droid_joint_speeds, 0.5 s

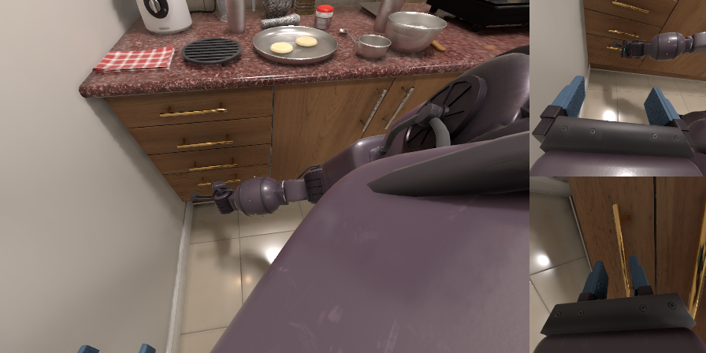R joints 57 33 -34 69 -30 -48 15, 764 -271 216, 75 -29 -60, 45 -43 78, 36. L joints 11 26 -3 135 -114 38 -50, 495 150 476, 58 -75 -31, -78 -62 4, 94. Torso joints 36. Camera 333 -58 912, 35 -46 -81, -79 -61 0

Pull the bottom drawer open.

[0.32, -0.15, 0.01, -0.78, -0.20, 0.40, 0.25, 0.62, 0.00, 0.00, 0.00, 0.00, 0.00, 0.00, 0.00, 0.00, 0.000]
